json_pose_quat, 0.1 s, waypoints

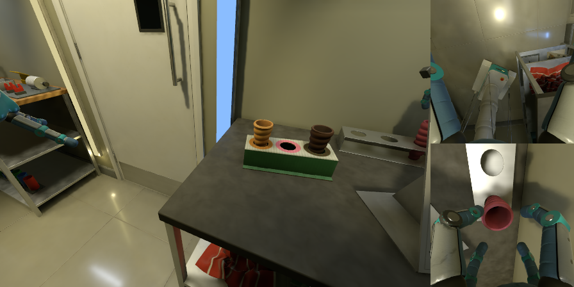R 246 -848 166, 6 -17 -98, -18 -97 15, 70, tips 0 -42 124, 41 0 123, 0 42 124, -41 0 123. L 565 130 166, 0 0 -100, 94 -34 0, 126, tips 0 105 99, 104 0 100, 0 -104 100, -104 0 101. Base. Head -30 32. Camera 153 -45 360, 73 -43 -52, -51 -86 0
{"right": {"position": [0.246, -0.848, 0.166], "rotation": [0.081, 0.992, -0.087, 0.036], "gripper": 0.070, "thumb": [0.000, -0.042, 0.124], "index": [0.041, 0.000, 0.123], "middle": [0.000, 0.042, 0.124], "ring": [-0.041, 0.000, 0.123]}, "left": {"position": [0.565, 0.130, 0.166], "rotation": [0.000, -0.819, -0.574, -0.001], "gripper": 0.126, "thumb": [0.000, 0.105, 0.099], "index": [0.104, 0.000, 0.100], "middle": [0.000, -0.104, 0.100], "ring": [-0.104, 0.000, 0.101]}, "base": [0.000, 0.000, 0.000], "head": [-0.532, 0.551]}

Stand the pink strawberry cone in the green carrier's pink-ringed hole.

{"right": {"position": [0.247, -0.849, 0.137], "rotation": [0.079, 0.993, -0.082, 0.038], "gripper": 0.071, "thumb": [0.000, -0.043, 0.124], "index": [0.043, 0.000, 0.123], "ring": [-0.043, 0.000, 0.123]}, "left": {"index": [0.106, 0.000, 0.099], "middle": [0.000, -0.106, 0.099], "ring": [-0.104, 0.000, 0.100]}, "base": [0.000, 0.000, -0.001], "head": [-0.530, 0.550]}
